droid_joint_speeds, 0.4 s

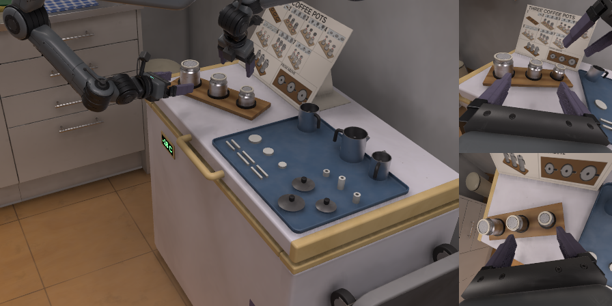R joints 58 45 -106 129 -52 -69 -8, 326 -146 173, 48 5 -87, -27 -94 -21, 82. L joints 12 31 -109 94 71 -6 -152, 267 22 118, 84 -50 -23, -51 -86 0, 94. Torso joints 615. Base. Camera -1231 -519 951, 80 20 -57, 26 -97 3

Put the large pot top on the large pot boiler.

[0.21, 1.07, -0.36, 0.24, 0.75, 0.65, -0.46, 0.13, 0.18, 0.09, 0.11, -0.25, -0.24, 0.03, 0.41, 0.17, -0.002, 0.000, 0.000, 0.000]
